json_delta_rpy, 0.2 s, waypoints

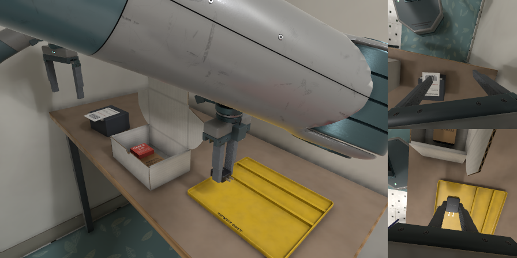R 576 -359 83, 0 0 -100, 95 -32 0, 37. L 650 313 164, 0 0 -100, 0 100 0, 128. Base. Camera 33 -536 502, 80 40 -46, 46 -89 4

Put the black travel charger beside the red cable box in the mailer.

{"right": {"position": {"x": -17.4, "y": 62.6, "z": 18.3}, "rotation": {"roll": -0.4, "pitch": 0.1, "yaw": -0.8}, "grip": 0.00}, "left": {"position": {"x": 0.0, "y": 0.2, "z": -0.1}, "rotation": {"roll": 0.0, "pitch": -0.1, "yaw": 0.0}}, "base": {"forward": 0.0, "left": 0.1, "turn_left": 0.0}}
